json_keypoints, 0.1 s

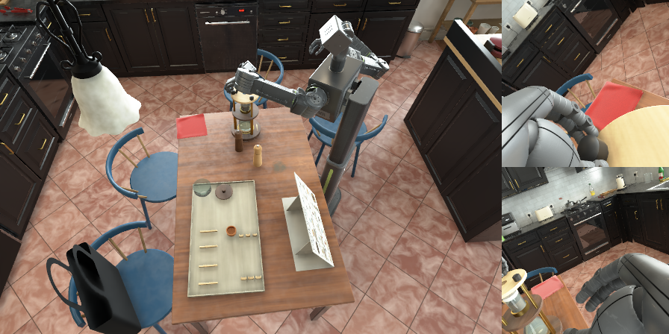R 301 -343 448, 8 86 -50, 100 -9 0, 27, tips 13 20 105, 18 59 106, 3 59 106, -11 60 102, -23 61 92. L 579 123 346, -1 0 -100, -93 -37 1, 22, tips 14 -20 105, 20 -54 105, 5 -55 105, -8 -34 48, -18 -34 43. Base. Camera -268 1220 1516, 32 -49 -81, -84 -55 0
{"right": {"points": [291.9, -445.9, 508.1, 277.6, -340.5, 447.8, 324.5, -344.6, 447.8], "thumb": [12.6, 19.5, 104.6], "index": [17.7, 59.1, 105.7], "middle": [3.0, 59.3, 105.8], "ring": [-10.6, 59.8, 102.5], "little": [-23.1, 60.9, 92.2]}, "left": {"points": [579.8, 123.2, 465.9, 559.5, 115.2, 346.1, 598.6, 130.9, 345.8], "thumb": [14.0, -19.9, 104.5], "index": [20.3, -53.9, 105.0], "middle": [5.3, -55.2, 104.6], "ring": [-7.9, -34.5, 47.9], "little": [-18.2, -33.5, 43.3]}, "base": [0.0, 0.0, 0.000]}

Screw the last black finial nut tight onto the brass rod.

{"right": {"points": [292.0, -446.1, 508.1, 277.6, -340.7, 447.8, 324.6, -344.8, 447.7], "thumb": [12.5, 19.5, 104.6], "ring": [-10.6, 59.0, 102.4]}, "left": {"points": [579.9, 123.1, 465.7, 557.0, 110.9, 345.9, 601.2, 134.9, 345.6], "thumb": [13.5, -16.3, 104.5], "index": [20.3, -59.9, 105.0], "middle": [5.3, -60.0, 104.6], "ring": [-7.9, -34.5, 48.9], "little": [-18.2, -33.5, 45.4]}, "base": [-0.1, 0.1, 0.000]}
